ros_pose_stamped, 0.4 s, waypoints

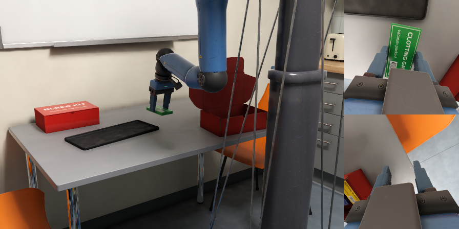R 453 -411 876, 26 -4 -97, -16 -99 0, 50. L 406 256 868, 22 5 -97, 20 -98 -1, 57. Base. Camera -1013 835 1265, 88 -40 -27, -41 -91 0
right_pose: {position: {x: 0.4529, y: -0.4111, z: 0.8758}, orientation: {x: 0.988, y: -0.079, z: 0.131, w: 0.011}}
right_gripper: {position: 0.0497}
left_pose: {position: {x: 0.4058, y: 0.2555, z: 0.8676}, orientation: {x: -0.988, y: -0.101, z: -0.112, w: 0.014}}
left_gripper: {position: 0.0572}
base: {forward: 0.0000, left: 0.0000, turn_left: 0.000}

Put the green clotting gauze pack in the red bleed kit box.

right_pose: {position: {x: 0.4533, y: -0.4108, z: 0.8757}, orientation: {x: 0.988, y: -0.079, z: 0.131, w: 0.011}}
left_pose: {position: {x: 0.3777, y: 0.1048, z: 0.8672}, orientation: {x: -0.993, y: -0.032, z: -0.111, w: 0.002}}
left_gripper: {position: 0.0514}
base: {forward: 0.0001, left: 0.0001, turn_left: 0.000}
